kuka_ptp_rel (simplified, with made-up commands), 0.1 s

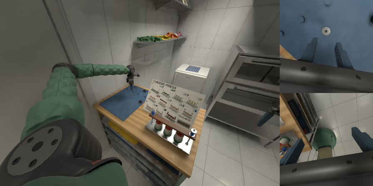R joints 92 53 -81 118 -84 98 -114, 670 -213 1200, 0 0 -100, 0 -100 0, 110. L joints 100 78 -111 90 -88 78 -27, 709 713 1010, 0 0 -100, -61 -79 1, 41. Torso joints 765. Base. Head 42 34. Camera 128 63 1542, 61 55 -57, 67 -74 0

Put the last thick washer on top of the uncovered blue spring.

L: PTP_REL {A1 -1.00, A2 -0.26, A3 -0.10, A4 -0.27, A5 -0.09, A6 -1.10, A7 0.02}
